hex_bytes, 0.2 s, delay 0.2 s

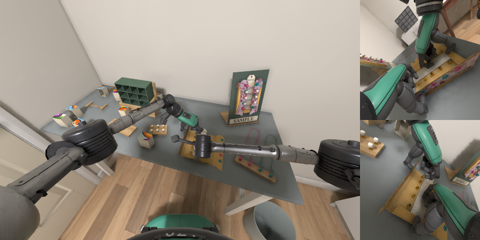R 86 535 296, -3 100 -7, 32 7 95, 32, tips 15 14 108, 16 78 108, 6 43 74, -10 40 66, -21 39 59. L 63 521 403, 16 99 -2, -94 16 30, 31, tips 16 -16 108, 16 -79 109, 6 -43 74, -10 -41 65, -22 -39 59. Base. Head 0 41. Camera 538, 0 72 69, 100 0 0

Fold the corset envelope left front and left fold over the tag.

8008008008008008009ED80080080080080080080080080080080080080080080080380E83F800800800AC1800800800800800800800800800800800800800800800800800800800800
